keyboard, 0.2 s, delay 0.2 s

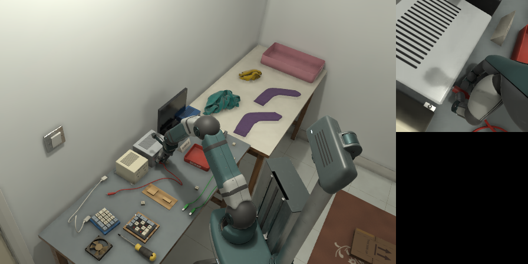R -70 1355 1209, -51 82 -28, 45 53 72, 0, tips 18 36 106, 19 56 108, 7 45 63. Base. Camera 1388, 7 68 73, 99 -10 0

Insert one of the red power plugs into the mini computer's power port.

> a2 w3
